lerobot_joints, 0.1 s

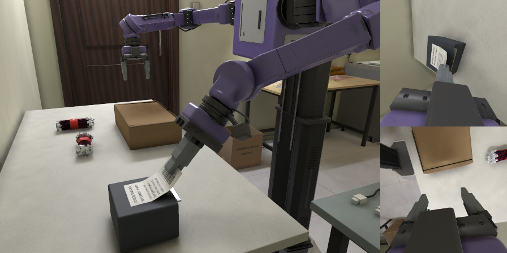R joints 83 61 90 97 -54 -93 -35, 513 -260 173, -4 24 -97, 99 12 0, 84. L joints 83 95 70 113 -124 -39 -29, 499 478 117, 64 9 -77, -76 -10 -64, 0. Torso joints 795. Base. Camera 591 975 379, -23 -91 -33, -97 24 0
{"right_j1.pos": 83.0, "right_j2.pos": 61.0, "right_j3.pos": 90.0, "right_j4.pos": 97.2, "right_j5.pos": -53.5, "right_j6.pos": -92.9, "right_j7.pos": -35.0, "right_grip.pos": 89, "left_j1.pos": 83.1, "left_j2.pos": 94.5, "left_j3.pos": 70.4, "left_j4.pos": 112.8, "left_j5.pos": -123.8, "left_j6.pos": -39.4, "left_j7.pos": -28.6, "left_grip.pos": 0, "t1.pos": 795.1, "forward.pos": 0.0, "left.pos": 0.0, "turn_left.pos": 0.0}

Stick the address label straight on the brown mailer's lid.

{"right_j1.pos": 83.0, "right_j2.pos": 60.9, "right_j3.pos": 89.9, "right_j4.pos": 97.2, "right_j5.pos": -53.7, "right_j6.pos": -92.9, "right_j7.pos": -34.9, "right_grip.pos": 89, "left_j1.pos": 86.8, "left_j2.pos": 96.9, "left_j3.pos": 74.8, "left_j4.pos": 115.4, "left_j5.pos": -113.4, "left_j6.pos": -46.7, "left_j7.pos": -34.2, "left_grip.pos": 0, "t1.pos": 795.1, "forward.pos": 0.0, "left.pos": 0.0, "turn_left.pos": 0.0}
